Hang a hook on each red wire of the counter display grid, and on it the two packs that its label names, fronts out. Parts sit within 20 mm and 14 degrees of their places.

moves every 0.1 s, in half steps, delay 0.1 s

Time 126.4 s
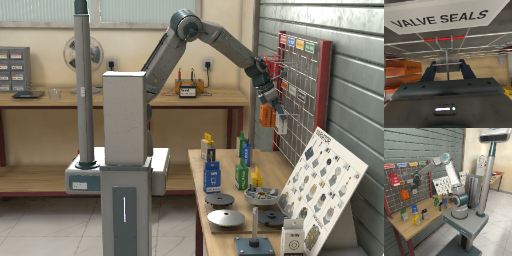C514 R593613741551586504508500400085e495522700

hold
hold
hold
Re497496509
Re491492525
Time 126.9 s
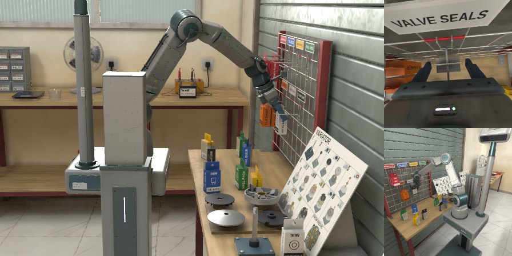C514 R593613741551586504508500400086e495522700

Re486490535
Re484490539
Re487492538
Re487494536
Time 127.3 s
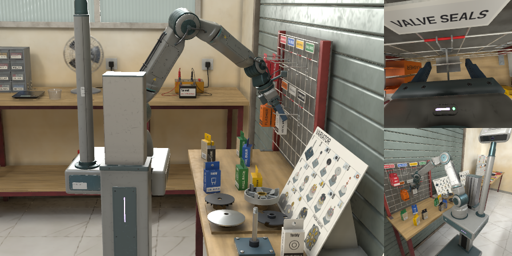C514 R593613741551586504508500400086e492520708

Re487496536
Re488496534
Re491498533
Re491498533
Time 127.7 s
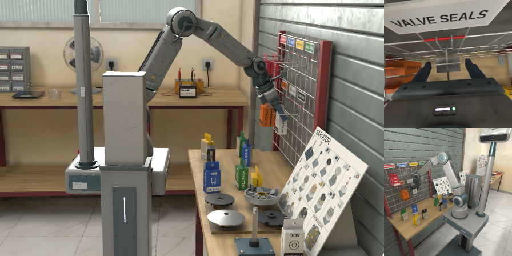C514 R593613741551586504508500400086e490519715

Re491500533
R489498500
R477496500
R455494495
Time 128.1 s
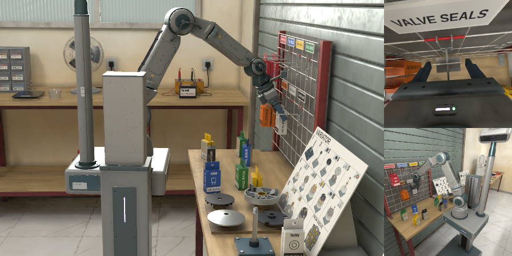C514 R591613742551586504508500400086e487518719

R439494493
R436496484496494501500
R449500469489486502500
R465506449489478507500
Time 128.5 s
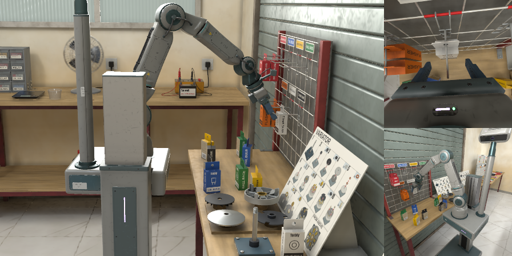C514 R579612739551586504511498401086e477514716

R471512437495468507500
R475514426501462509500
R478512418500458511500
R482510413500454513500
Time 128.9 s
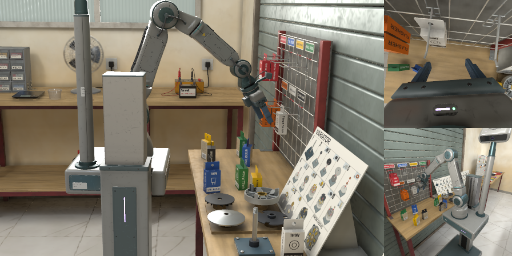C514 R573614725544589512533496406086e475513705

R482510405495448513500
R484508395489442513500
R487506392486440510500
R490506389486440504500
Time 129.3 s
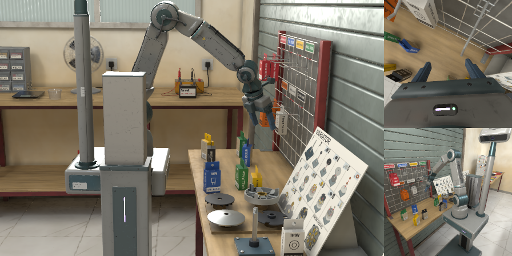C514 R569616705529593522567497426086e479514695

R495506388486440491500
R498502391488442479482
R499500394491444478500
R498500391494444481500
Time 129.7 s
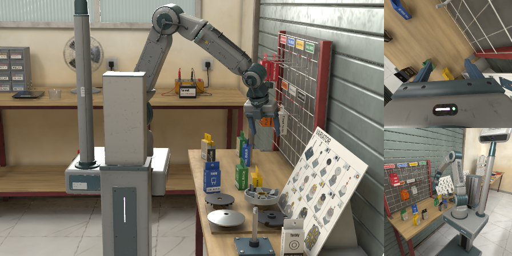C514 R568617682526593526591485461068e480517684

R494504390498446495500e516532423
R488504388499450510500
R482504388499460521500
R476504388500472525500
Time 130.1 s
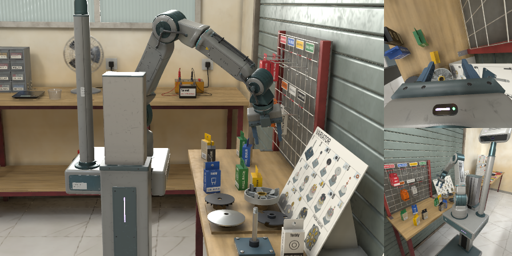C514 R567617658515593533599485497068e486525668

R474504393501484522500
R476506400501492515500
R479504421499496508500
R486502444499498504500
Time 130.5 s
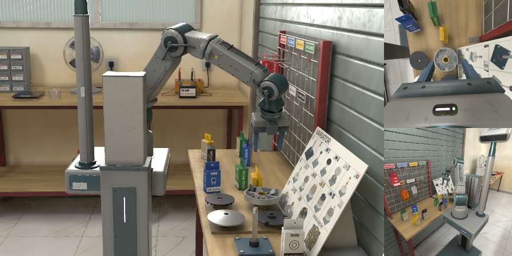C514 R561618636498594534600499508068e492534658

R492500470
hold
hold
hold
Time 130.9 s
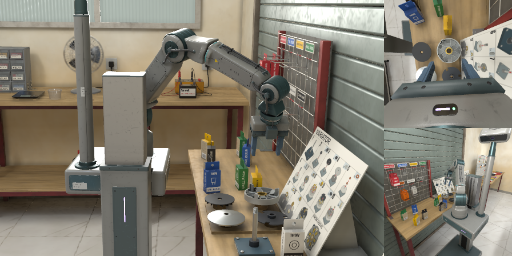C514 R560618630497594534600500509068e492536657

hold
R500500500
B495500500
B483500500
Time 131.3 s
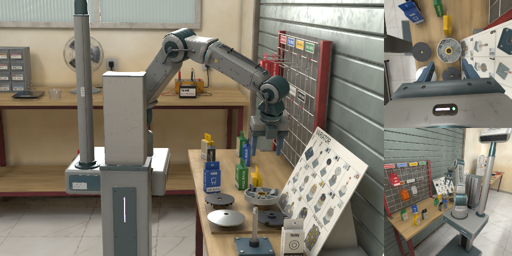C514 R560618630497594534600500509068e492536656

B467500501
B454500501
B445500501
B440500502
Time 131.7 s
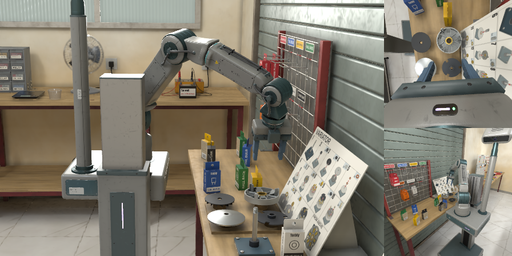C514 R560618613497594534600500509068e492536639

B440500502
B446500502
B455500501
B468500501
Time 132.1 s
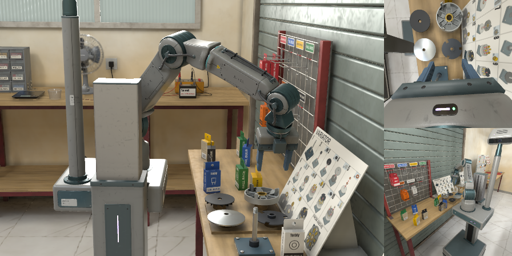C514 R560618590497594534600500509068e492536616

B483500501
hold
hold
hold
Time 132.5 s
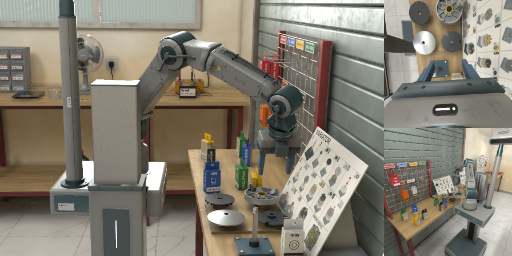C514 R560618586497594534600500510068e492536612

hold
hold
hold
R507510487
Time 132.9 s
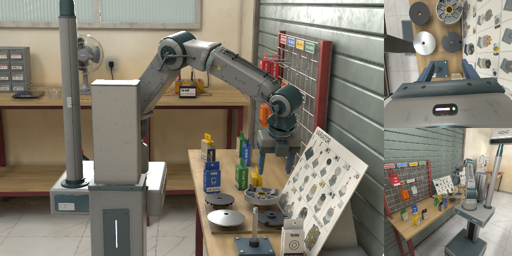C514 R560618586497594534600500510068e492536612

R513522469
R522536450
R527542440
R532546433
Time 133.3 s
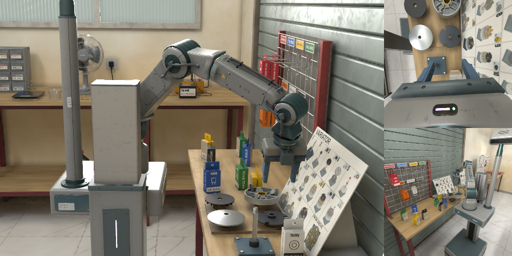C514 R564625577497594534600500510068e497545606

R533546431500502500500
R528542438
R522536450
R514530471
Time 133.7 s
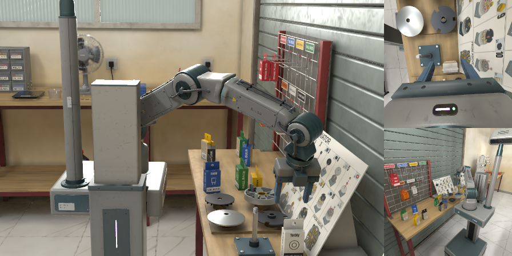C514 R570634564497594534600500509068e505562598

R507526486
R502516494
hold
hold
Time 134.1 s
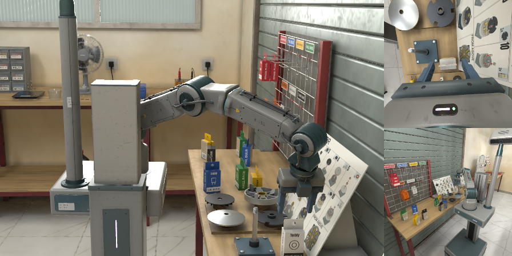C514 R571637562497594534600500509068e506566597

R500500500
hold
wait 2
R499520496502500501500
R500544489
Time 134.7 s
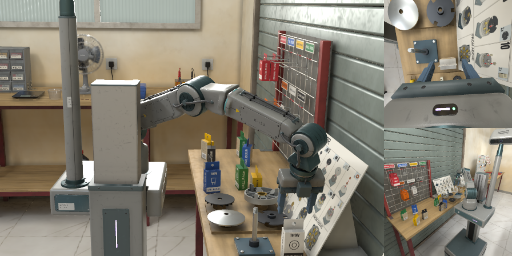C514 R571639562497594534600500509068e506567597

R500564489
R500566494500500500497
R498560499
R500546500500500500497
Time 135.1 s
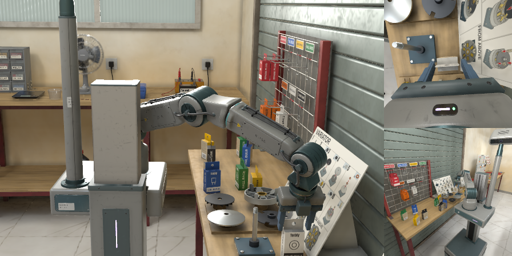C514 R571652560497594535600500509065e508574594

R500524500
R500506500500500500497
R500500500
R500500500500500500497
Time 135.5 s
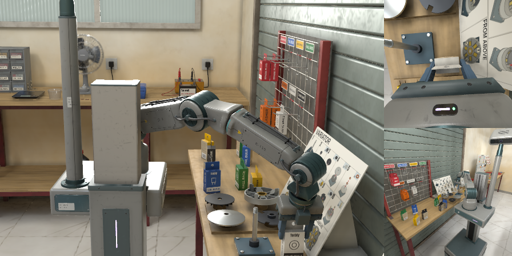C514 R571655560496594535600500509059e508576594

hold
R499500502500500500497
hold
R500500500500500500497
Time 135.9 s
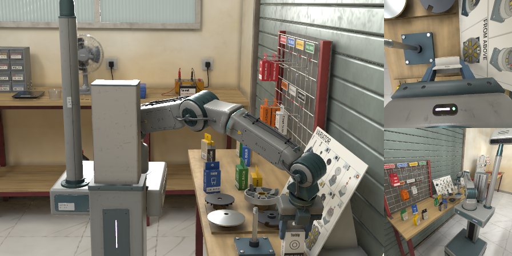C514 R571655560497594535600500509053e508576594

hold
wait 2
R500478506500502500500
R499456515500504500497
R498438535500508500500
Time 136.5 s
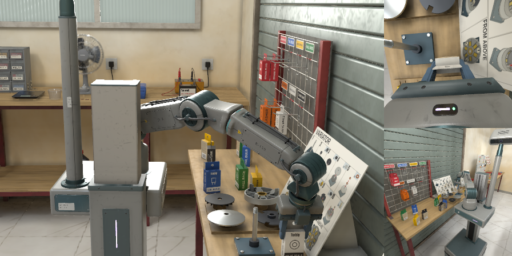C514 R571652561497594535600500508053e508572595

R497434558500514500500
R497440582500520500500
R497452599500524500500
R496464607500526500500
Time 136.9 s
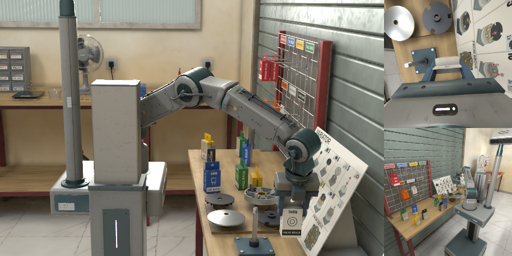C514 R571640574501594535600500496053e502552603

R496468607500526500500
R496472609500526500500
R496474607500526500500
R496474609502528501500
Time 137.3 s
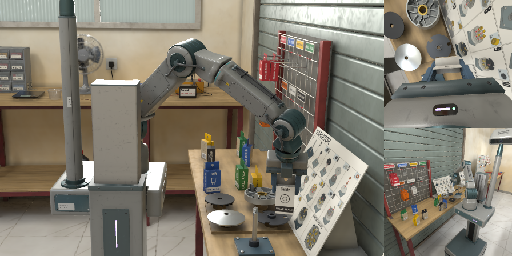C514 R570634597508594533597500477053e496535617

R496474609502528501500
R496476609500526500500
R496476609500526500500
R496478609502526501500e471462558
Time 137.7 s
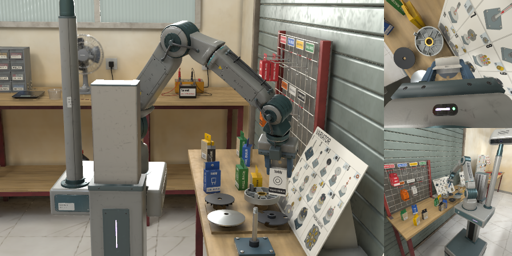C514 R569629620515594531591499458053e491525630

R496478607502526501500e470466555
R496478607500526500500e471470558
R496478609500526500500
R496478609500526500500
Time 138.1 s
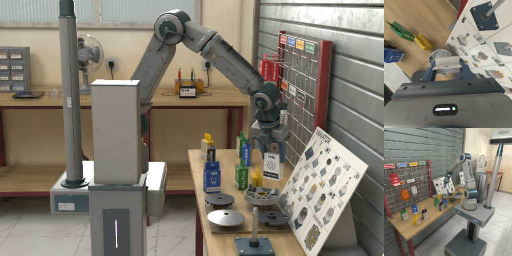C514 R568624643521594528581499441053e484518643

R496478607500528500500
R495480606502528501500
R494480608502526501500
R494480608500526500500
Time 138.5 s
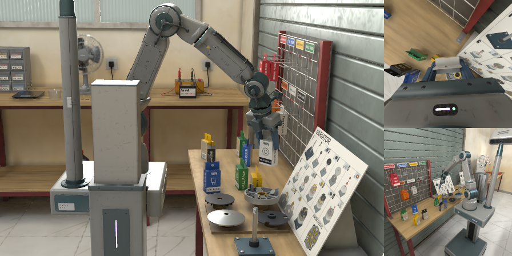C514 R567620666526594523567500426053e479514654

R496480609500526500500
R496480607500528500500
R496480607500528500500
R494480608502528501500
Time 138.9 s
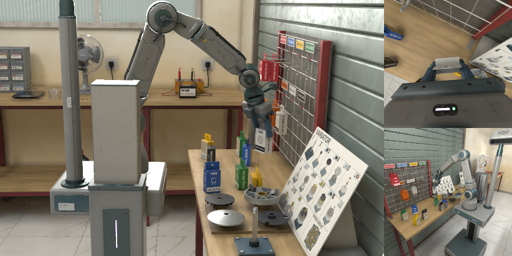C514 R567616688530594517551499414053e476513664

R494480608502528501500
R495480606500528500500
R496480607500528500500
R495482606500528500500
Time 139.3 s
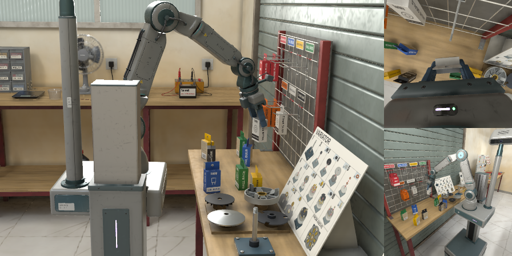C514 R566611711533594511533499406053e476514674

R497482605500528500500e520514547
R501484600500526500500
R505488589502522501500
R510494563503516499500
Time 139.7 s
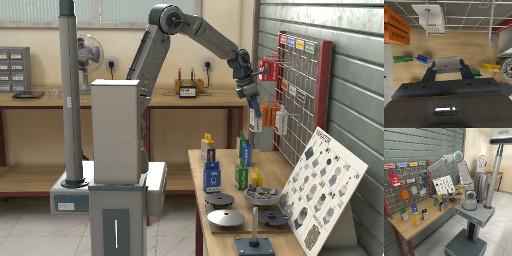C514 R565608733535594504515499401053e480518684

R514496539501510498500
R511498517
R506500506
hold
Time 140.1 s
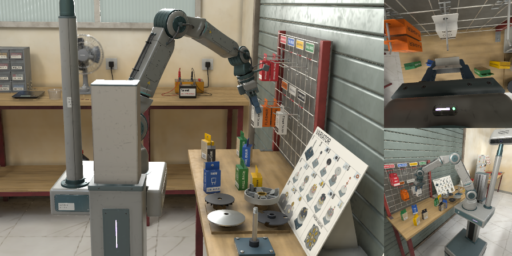C514 R568607740536593502509499400053e483520688

hold
hold
R500500500500502500500
hold
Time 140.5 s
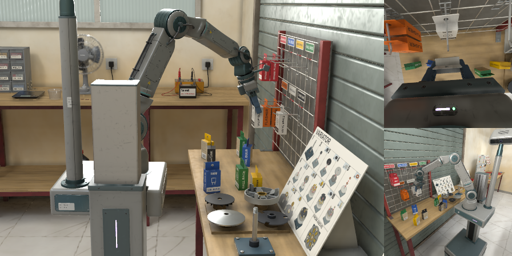C514 R568607740536593502508499400053e483520688

hold
R522510499
R541522497500502500500
R545522499
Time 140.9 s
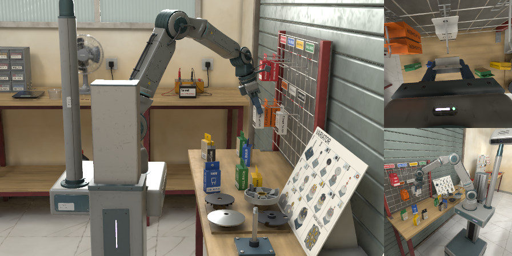C514 R572609740536593502507499400053e486522689

R534514501
R525508500
R527510501
R531512502
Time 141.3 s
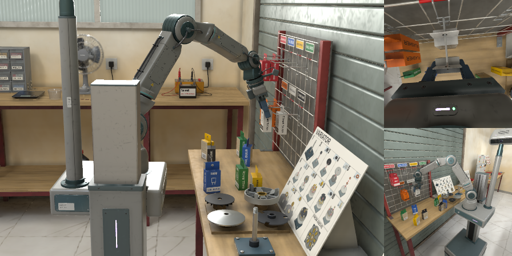C514 R578612740536593502507499400053e491525691

R531508502
R520504503501500498500
hold
hold
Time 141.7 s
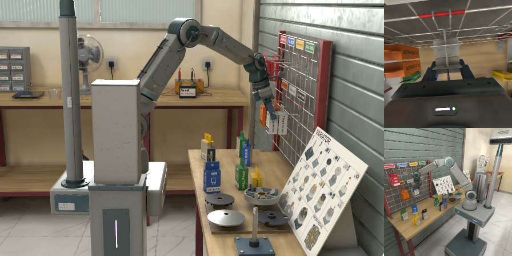C514 R583613741536593502507499400053e494527693

hold
hold
R500500500500500500533
hold
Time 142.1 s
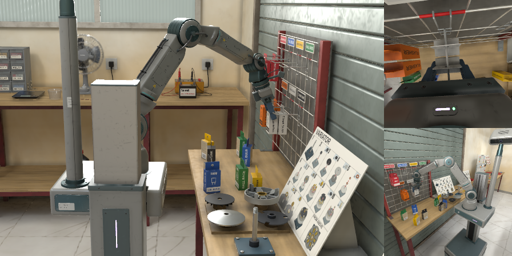C514 R583613741536593502507499400067e494527693

hold
hold
hold
hold
R486498497
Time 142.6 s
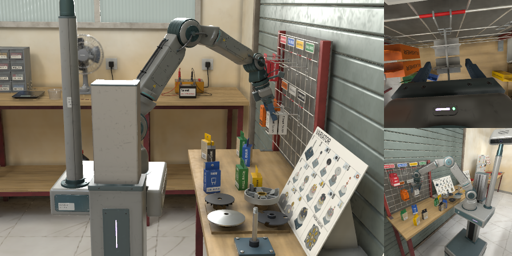C514 R583613741536593502507499400086e494527693

R470496496
R448492497
R434492494500498500500
R431498484502490501500
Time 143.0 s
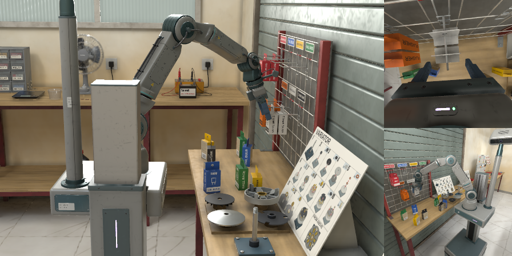C514 R573612740536593502507499400086e487522690

R437504474503478499500
R442512459503464499500
R444518449503452499500
R445522440505444498500
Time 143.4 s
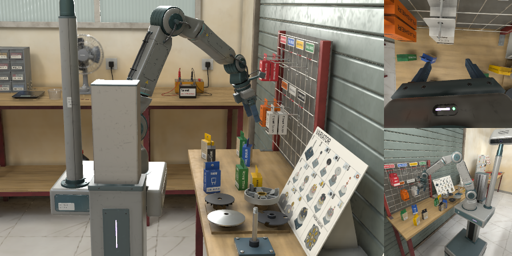C514 R560614732535593513531501405086e478516680

R447524439505442498500
R449524440505442498500
R448524442505442498500
R450524442505442498500e486494442
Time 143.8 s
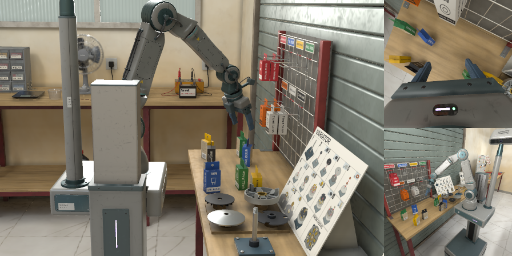C514 R549620719528591530567504426086e472512667

R451524440503444497482e491496446
R450524438505442498500e493498453
R448524437505440498500e497498461
R449524435506440496500e502502463
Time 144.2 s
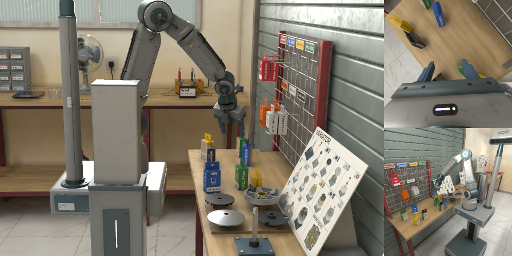C514 R538625707515589542592504460068e471512657

R450524436506440496500
R449526435505440498500
R449526435503440497500
R452526439503444497500
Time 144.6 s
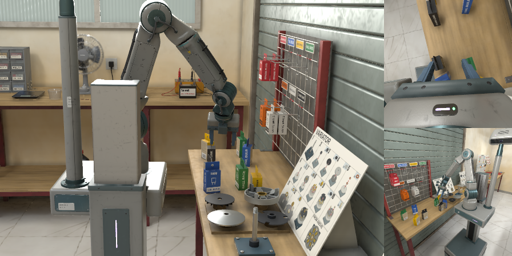C514 R527630693497587549600502502068e473513649

R459524443503450497500
R470526458503464499500
R481526474503476499500
R489518488500488500500
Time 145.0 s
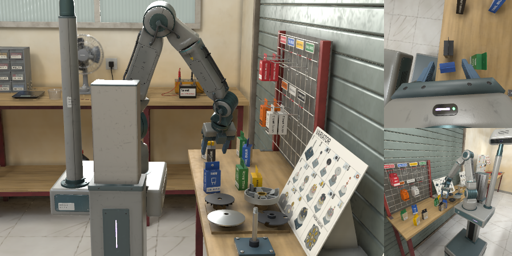C514 R520635684485586548595500530068e477515643

R496508494
R499502497
R500502500500500500500
hold
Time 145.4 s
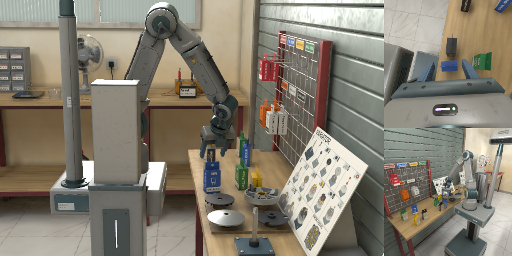C514 R520637683484586548595500532068e478516642

hold
hold
R503522497
R506546496501500498500
R505564498
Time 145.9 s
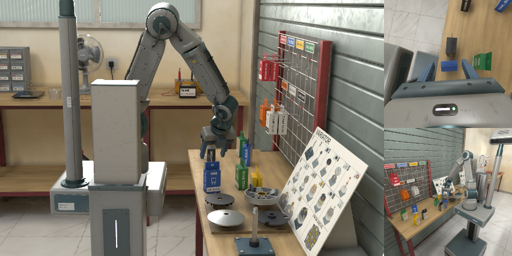C514 R520640683484586548595500532068e483518639

R503568499500500500497
R500560500
R502546501500500500497
R500524500
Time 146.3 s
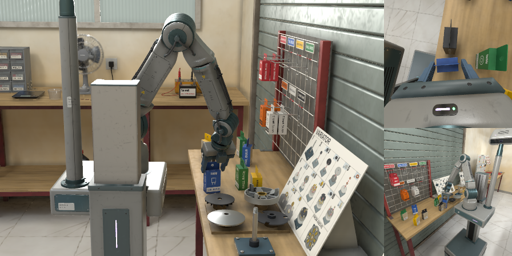C514 R521653683484586548595500532062e494526632

R500508500499500497497
hold
R500500500500500500497
hold
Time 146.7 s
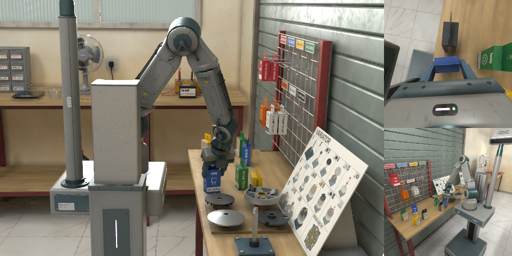C514 R521655683485586548595499532056e495527632

R500498500500500500497
hold
R500500500500500500497
hold
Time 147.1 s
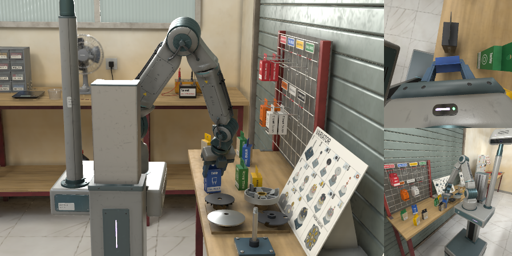C514 R521655683484586548595499532053e495527632

R500500500
hold
hold
hold
R501478503500502500500
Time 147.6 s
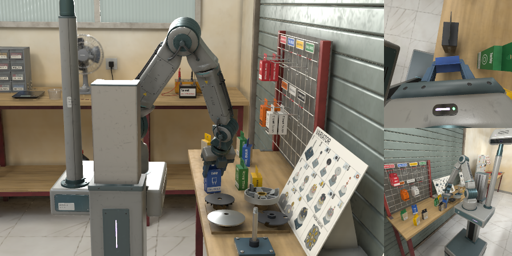C514 R521655683484586548595500532053e495527632

R503454503500504500500
R509430510500510500500
R517414519500516500500
R529408531500528500500
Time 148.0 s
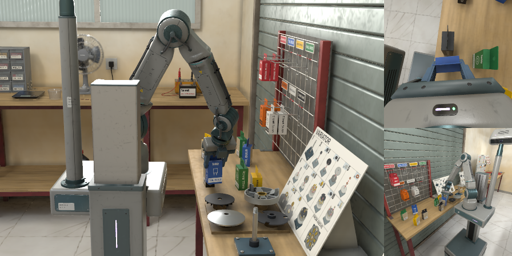C514 R523641685488586549597500525053e483518639

R540410544500540500500
R547416554502548501500
R548420561502550501500
R547422565500550500500
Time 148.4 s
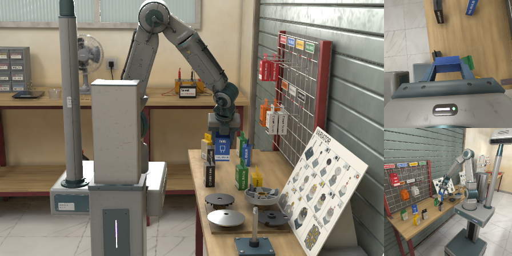C514 R532623695504586550600500493053e468511653

R546424567500550500500
R544426568502548501500
R541428570502548501500
R541428570500548500500
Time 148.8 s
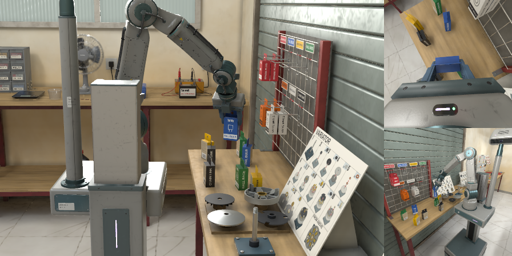C514 R541607710521586546591500458053e458509662

R539428571500548500500
R539430569500548500500
R539430569502548501500
R538430568502548501500
